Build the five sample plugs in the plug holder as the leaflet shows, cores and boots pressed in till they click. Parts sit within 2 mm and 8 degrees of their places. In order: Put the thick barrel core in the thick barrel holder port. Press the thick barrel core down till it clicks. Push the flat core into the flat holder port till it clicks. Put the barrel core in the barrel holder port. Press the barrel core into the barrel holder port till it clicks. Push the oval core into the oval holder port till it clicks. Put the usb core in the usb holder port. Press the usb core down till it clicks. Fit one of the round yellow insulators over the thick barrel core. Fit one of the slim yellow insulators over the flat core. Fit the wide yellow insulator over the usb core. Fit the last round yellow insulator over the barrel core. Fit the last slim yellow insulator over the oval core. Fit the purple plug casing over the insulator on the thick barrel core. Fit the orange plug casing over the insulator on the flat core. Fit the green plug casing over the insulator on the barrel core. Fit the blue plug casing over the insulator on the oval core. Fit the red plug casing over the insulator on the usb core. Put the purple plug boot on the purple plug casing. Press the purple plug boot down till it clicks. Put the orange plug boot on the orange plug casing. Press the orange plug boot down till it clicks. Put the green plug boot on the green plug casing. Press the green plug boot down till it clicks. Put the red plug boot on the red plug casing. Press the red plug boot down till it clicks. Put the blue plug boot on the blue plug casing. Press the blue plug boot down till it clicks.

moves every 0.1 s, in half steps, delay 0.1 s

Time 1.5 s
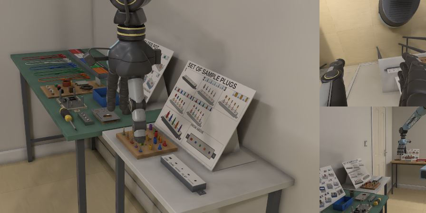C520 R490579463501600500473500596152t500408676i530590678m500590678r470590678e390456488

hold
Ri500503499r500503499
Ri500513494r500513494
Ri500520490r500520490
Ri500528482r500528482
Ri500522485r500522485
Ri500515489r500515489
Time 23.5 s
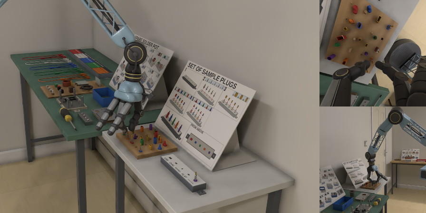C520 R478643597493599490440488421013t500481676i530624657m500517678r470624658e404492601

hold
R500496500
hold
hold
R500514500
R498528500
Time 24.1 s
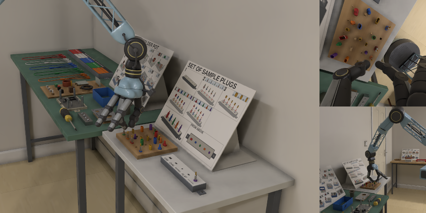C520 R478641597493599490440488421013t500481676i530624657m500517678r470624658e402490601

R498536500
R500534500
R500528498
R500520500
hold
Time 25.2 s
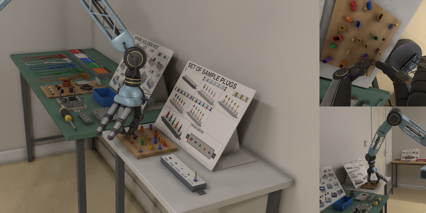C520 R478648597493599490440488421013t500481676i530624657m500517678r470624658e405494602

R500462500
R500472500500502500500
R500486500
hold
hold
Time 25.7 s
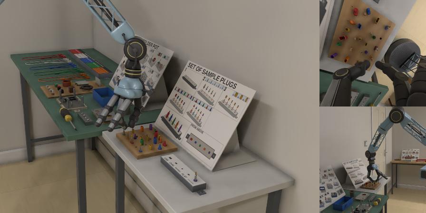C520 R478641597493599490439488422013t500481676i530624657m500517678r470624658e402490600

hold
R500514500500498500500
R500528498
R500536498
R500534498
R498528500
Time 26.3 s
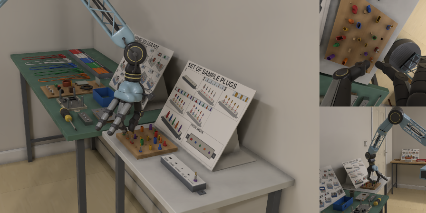C520 R478646597492599490439488421013t500481676i530624657m500517678r470624658e404492602

R500518500
R500508500
hold
hold
hold
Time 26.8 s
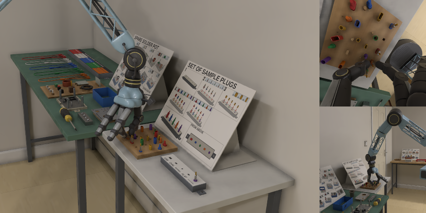C520 R478650597493599490440488421013t500481676i530624657m500517678r470624658e406495603

R500494500
R500484500
R500470500
R500460498
R500462500
R500472500
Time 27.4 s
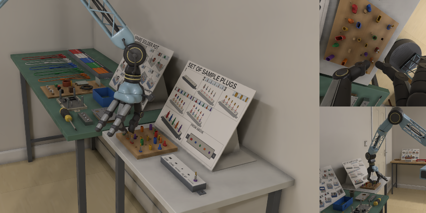C520 R478645597493599490439488421013t500481676i530624657m500517678r470624658e404492601

R500486500
hold
hold
hold
R500514500
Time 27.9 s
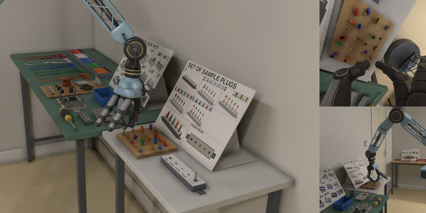C520 R478641597493599490440488421013t500481676i530624657m500517678r470624658e402490600

R500528500
R500536500
R500534500
R500528498
R500520500
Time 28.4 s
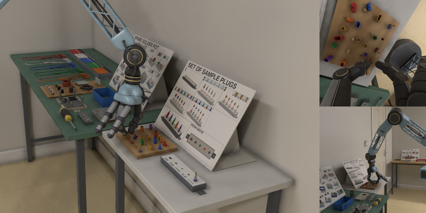C520 R478648597492599490440488421013t500481676i530624657m500517678r470624658e405493602

hold
hold
hold
R500494498
R500484498
R500470500
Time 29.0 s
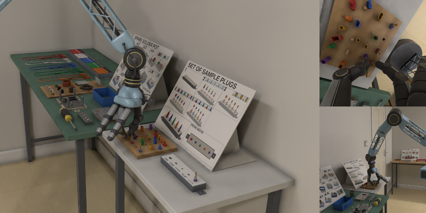C520 R478650597493599490440488421013t500481676i530624657m500517678r470624658e406495602

R500460500
R500462500
R500474498
R500486500
hold
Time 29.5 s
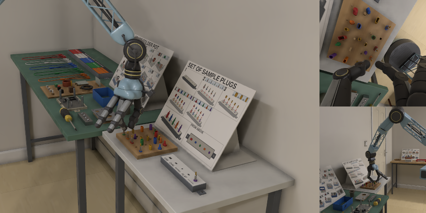C520 R478641596493599490440488421013t500481676i530624657m500517678r470624658e402490600

hold
hold
R500514500
R500528500
R500538500
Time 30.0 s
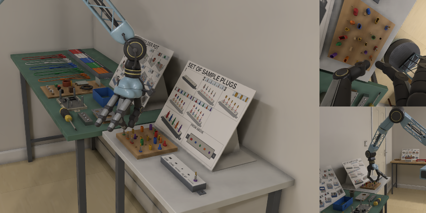C520 R478643597493599490440488421013t500481676i530624657m500517678r470624658e403491601

R502534500
R500528500
R500518500
R500510500
hold
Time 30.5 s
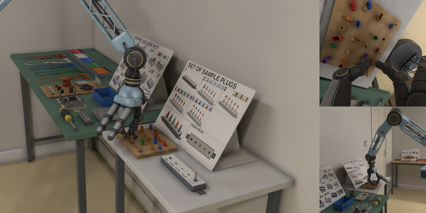C520 R478650597492599490440488421013t500481676i530624657m500517678r470624658e406495602

hold
hold
R500492498
R500484500
R500470500
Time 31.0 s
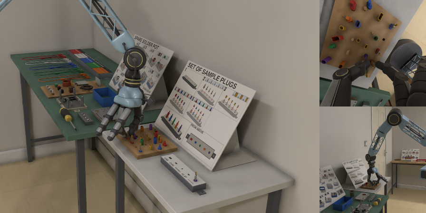C520 R478649597493599490440488421013t500481676i530624657m500517678r470624658e405494602

R500460500
R500462500
R498472500
R500486500
hold
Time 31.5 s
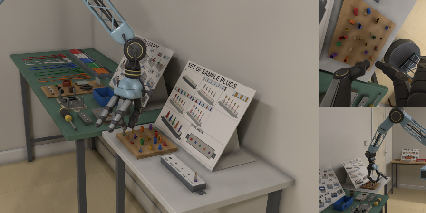C520 R478641597493599490440488421013t500481676i530624657m500517678r470624658e402490600

hold
hold
R500514500
R500528500
R500538500
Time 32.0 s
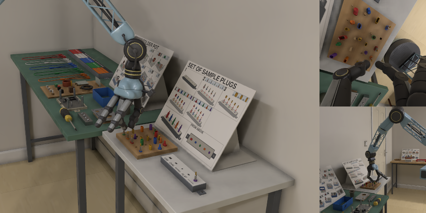C520 R478643597493599490440488421013t500481676i530624657m500517678r470624658e402490600

R500534500
R500528498
R500518500
R500510500
hold
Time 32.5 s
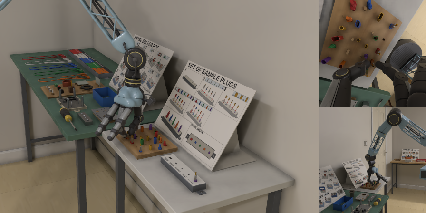C520 R478650597493599490440488421013t500481676i530624657m500517678r470624658e406495602

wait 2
Rt500504500m500497500
Rt500505500m500496500
R502500498t500505500m500496500
Rt500505500m500496500
Rt500505500m500496500
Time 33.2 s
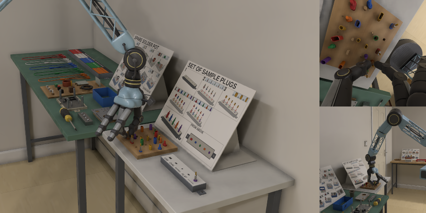C520 R478650597493599490440488421006t500485676i530624657m500514678r470624658e406495602

Rt500505500m500495500
Rt500502499m500498499
Rt500503498i500497503m500494497r500497502
R498498500i500494505r500494505
R498494500t500505498i500492506m500493497r500493506
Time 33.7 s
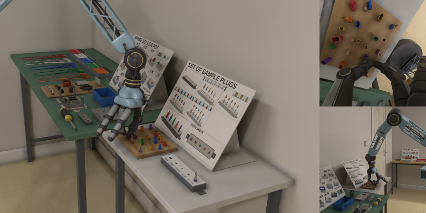C520 R479650597493599490440488421002t500487676i530624658m500512678r470623658e406495602

R500488500t500506498i500493505r500496503
R500486498i500493506m500494498
R500488500i500492505r500499501
R500494500t500504499i500492505r500497502
Ri500496502m500493498r500496503
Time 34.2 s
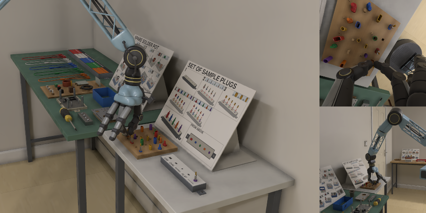C520 R478648597493599490439488421000t500488676i530613666m500511678r470615665e405494602

Ri500496502r500498501
Rr500498501
R500494500t500510496i500500501m500486494r500500499
R500482500t500516492i500499501m500477488r500497502
R506468492t500519490i500495503m500472485r500493504
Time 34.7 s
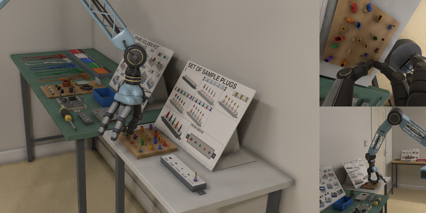C520 R479647597493599490440488421000t500488676i530607670m500511678r470611668e405493602

R514454480i500495503m500472485r500492505
R534458456500502500500i500494503r500492505
R558470430500506500500i500494503r500492504
R576488408500512500500
R584496396500516500500i500495502
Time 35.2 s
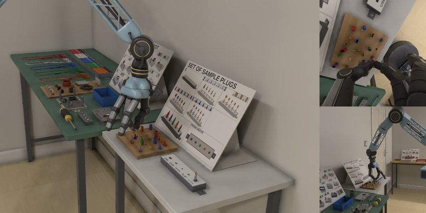C520 R487638586493599490437488423000t500490675i530599674m500510678r470600674e407489596

R586500392500518500500r500496502
R586500392500520500500
R586502392500522500500
R586500394500524500500
R588500392500524498500
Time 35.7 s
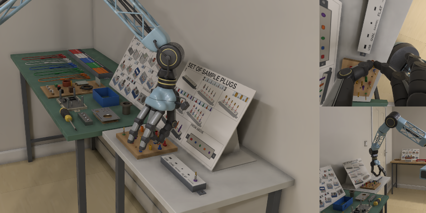C520 R509638559490599492425487435000t500490675i530595676m500510678r470595676e426496585

R588500392500524498500
R580506400500520498500t500521489i500499500m500466480e566548450
R570518414500518498500t500519490i500499501m500469482r500499500e562554456
R550530438500514498500t500523488m500463478
R526534466500510498500t500527485m500459473
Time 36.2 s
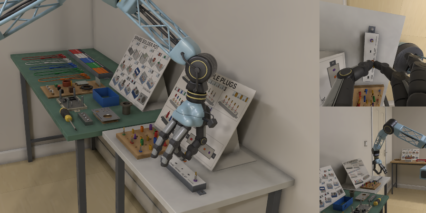C520 R530640534489599494414487451000t500490675i530595676m500510677r470594677e444508572

R508526490t500530482m500454468
R500514502t500527485i500499500m500459474
Rt500522488i500497501m500465479r500498501
Rt500517492m500472485
Ri500499500r500499501
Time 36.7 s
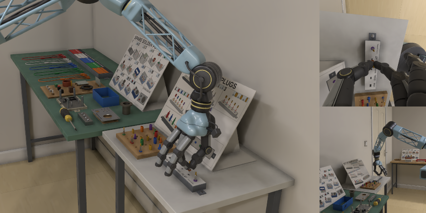C520 R532645531490599494412488453000t500490675i530593677m500510677r470593677e448513570

R500502500i500501500r500501500
R500506498
R500510496500498498500
R498510498
R498508500
R498508502
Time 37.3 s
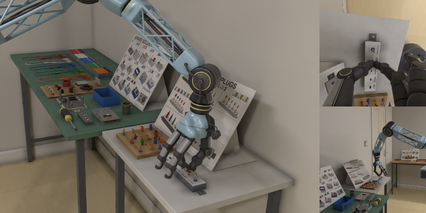C520 R532646531490599494413489452000t500489675i530594677m500510677r470594677e448514570

R498508502t500518491i500501499r500501499
R498508502
R500510500
R500510500t500522489m500466481
R500500500t500526485m500460474
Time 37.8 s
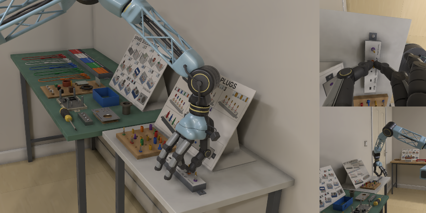C520 R532648531491599494413489452000t500490675i530594676m500510677r470594676e448514570

Rt500527485m500459473
hold
hold
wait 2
R500502500t500523488i500497501m500463478r500497501
R500506500t500518491m500471484
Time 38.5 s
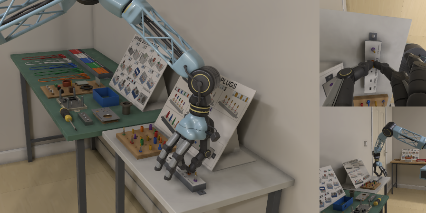C520 R532648531491599494413489452000t500490675i530594676m500510677r470594676e448514570

R500512500t500517492i500498501m500472485r500498501
R500516500t500521489i500501500m500466480r500501500
R500516502502500502500t500525486m500461475
R500514502t500528483m500456470
Rt500531481m500452465r500501500
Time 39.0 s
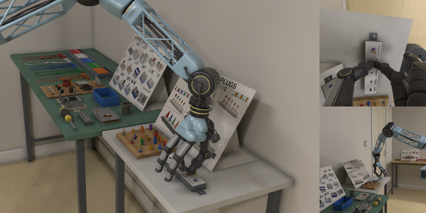C520 R532649531490599494413489452000t500490675i530593677m500510677r470593677e449515570

Rt500534478i500501500m500448459
R500510500t500535477m500446456
hold
Rt500527484m500456470
R500506500t500509496m500483493
R500502502t500499500m500499500
Rm500499500
Rt500499500m500500499
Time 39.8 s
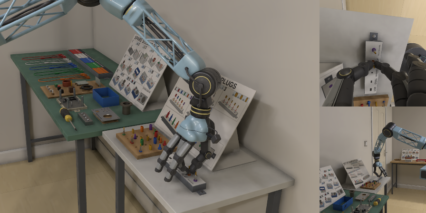C520 R532649531490599495413489452000t500490674i530595677m500513678r470595677e449516569

Rt500499500m500499499
Rt500497500m500501499
Rt500493500i500510495m500503499r500510495
R500500500t500491501i500517491m500504500r500517491
R500490500t500490502i500521487r500521487
R500478500t500490503i500518487m500501501r500519487
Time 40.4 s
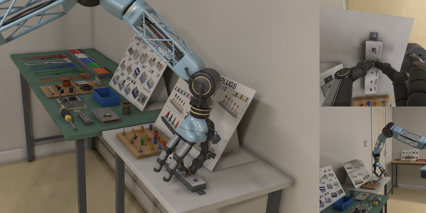C520 R532649532490599495413489452009t500485674i530607671m500516677r470606671e449515569

R494460506t500496501i500513490r500513490
R486448518t500500501i500509492r500509492
R464454546500498500500t500502500i500505495r500505495
R444472574500494500500t500502500i500502498
R428488592500492500500i500505496
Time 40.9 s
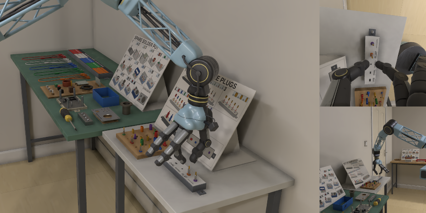C520 R529640536490599495413489452014t500479676i530621660m500517678r470622659e444508572

R422494600498488500500i500505496r500501499
R418498602498486502500i500504496r500501500
R418500604500484502500i500501499
R420500602500482502500i500501499
R420500602500480502500i500503497
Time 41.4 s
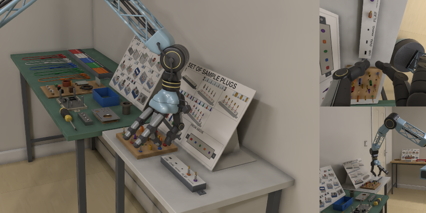C520 R509639561491599494419489443013t500480676i530623659m500517678r470626656e427497585

R420500604500480502500i500503497
R420500604498482502500
R420500602498484502500
R420500600500484500500
R428502590500484500500
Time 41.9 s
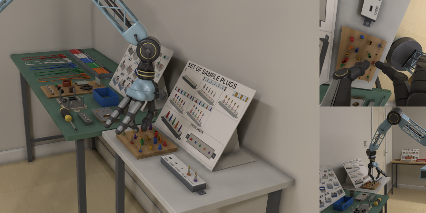C520 R488639587492599491429488430013t500480676i530622659m500517678r470625657e409491597

R440502576500488502500
R458508554500492502500
R476512532500494502500
R490510512
hold
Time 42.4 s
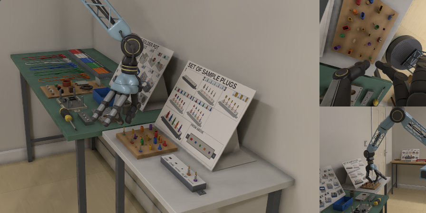C520 R474640604492599490437487424013t500480676i530622659m500517678r470625657e398490603

R500500500
hold
R500502500
R500514500e502510508
R500526500e506516512
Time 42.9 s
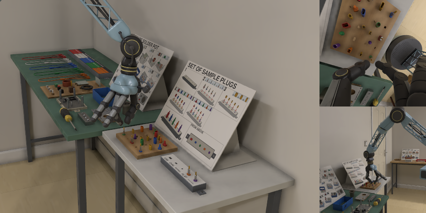C520 R474641605492599490437487423013t500480676i530622659m500517678r470625657e398490603

R500534500e512520512
R500536500
R500528498
R500518500
R500510500
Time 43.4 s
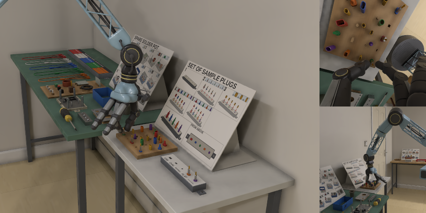C520 R474649605492599490437487423013t500480676i530622659m500517678r470625657e401495606

R500504500
hold
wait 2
Rt500502500i500502498m500498500
Rt500505500m500495500
Rt500505500m500495500
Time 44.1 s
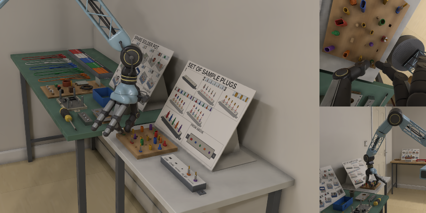C520 R474650605492599490437487423012t500481676i530622660m500516678r470625657e401496606

Rt500505500i500503497m500494500
Rt500505500m500494500
Rt500501499m500498499
Rt500515493i500502498m500477488r500498502
Rt500528484i500498501m500458471r500494505
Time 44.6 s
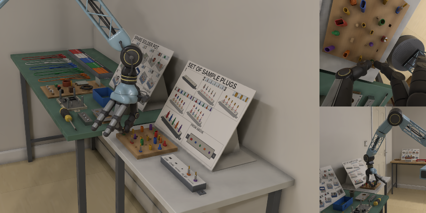C520 R474650605492599490437487423003t500485676i530621660m500512679r470625657e401496606

R500498498t500538475i500495504m500447456r500491508
R500488498i500493505m500448458r500491507
R500474498t500536477i500495504r500492506
R506454494i500497502m500447458r500492506
R516442482t500535478i500499500r500492505
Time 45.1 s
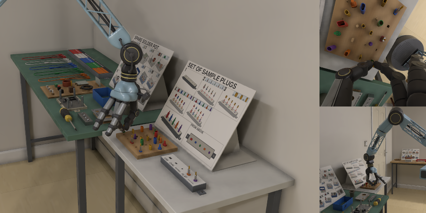C520 R474646605492599490437487423000t500488674i530609670m500510677r470614666e400494606

R540450452500504500500r500492505
R564470422500506500500
R582488400500512500500i500503498r500494504
R586496392500514500500r500494503
R586500392500518500500
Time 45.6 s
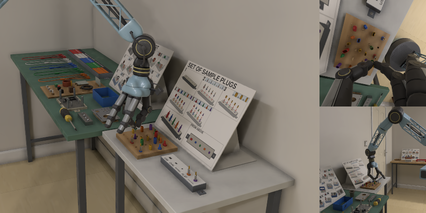C520 R488637588492599491432488427000t500488674i530603673m500510677r470604672e406490598

R586502392500520500500
R588502392500522498500r500497501
R588500392500522498500r500496502
R588500392500522500500
R586500394500522500500
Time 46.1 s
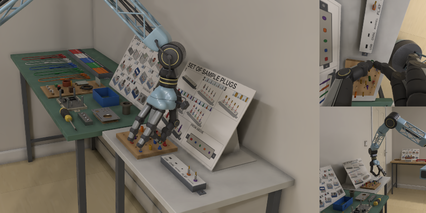C520 R510637560490599493420487441000t500488674i530604673m500510677r470597675e426497587

R578508404500520498500
R564518420500516498500
R542528448500510498500
R520530474500506498500
R504520494500504498500
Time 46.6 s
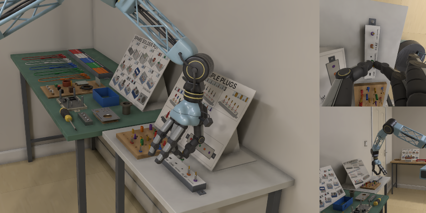C520 R527642540489599494413487453000t500488674i530604673m500510677r470596676e442508575

hold
hold
hold
R500502500
R500506500
R502510500498500502500
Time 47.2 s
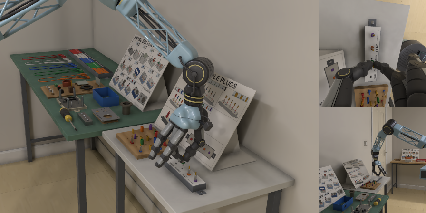C520 R527644540489599494412488454000t500488674i530604673m500510677r470596676e444510575

R500510500
R500510500
R496508502
R498506502
R498508502
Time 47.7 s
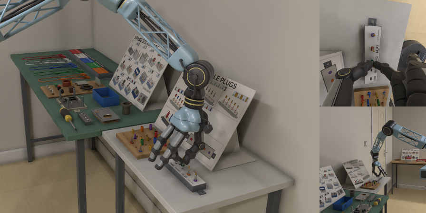C520 R527646540488599493412487454000t500488674i530604673m500510677r470596676e444512575

R500510500
R500508498
hold
hold
R500506500502500500500
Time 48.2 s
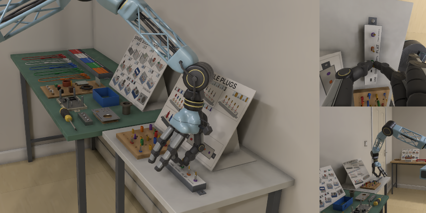C520 R527647540488599493412487454000t500488674i530604673m500510677r470596676e445513575

R500508498
R502508498504500500500
R502508498
R500508498
hold
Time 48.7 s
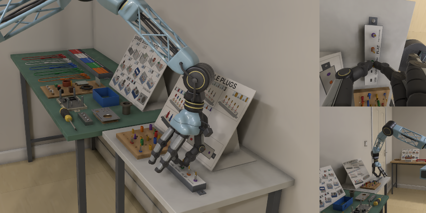C520 R527648540488599496412488454000t500489674i530604673m500510677r470596676e446513574

hold
hold
R500502500t500518491i500502499m500469483
Rt500501500i500501500m500499500
R500500500t500499500m500500501
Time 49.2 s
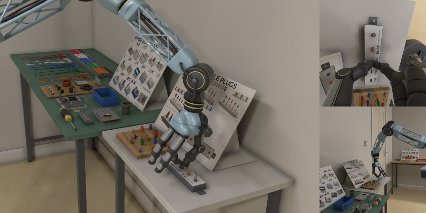C520 R527648540488599496412488454000t500488674i530604673m500510677r470596676e446512574

Rm500500499
R500494500500500498500t500499499m500499499
R500484500502500496500t500499500i500502499m500500499r500502499
R498470500504500490500t500496499m500502499
R494466498506500484500t500497500
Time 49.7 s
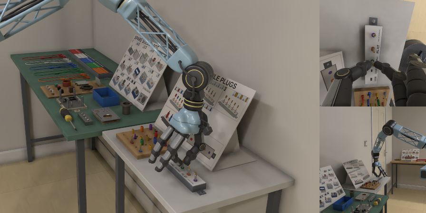C520 R527645540492600497412491454004t500485674i530605672m500513677r470597676e444509573

R490472498508500480500i500506496m500504500r500509495
R490482496508500484500t500498502i500510493r500517490e474456488
R494490498504500490500t500498502r500516490e486476494
R498496500t500498502i500508494r500516489e494492500
Ri500507494m500501501r500513490
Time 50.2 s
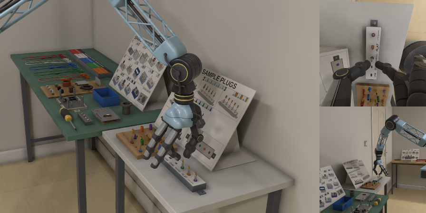C520 R526641540503600502412504453011t500482676i530614666m500517677r470612667e439500571

Rt500499500i500507494r500510492
R500500498i500508493r500506495
R494500496502500496500
R486500492504500492500
R484500488506500490500r500501499
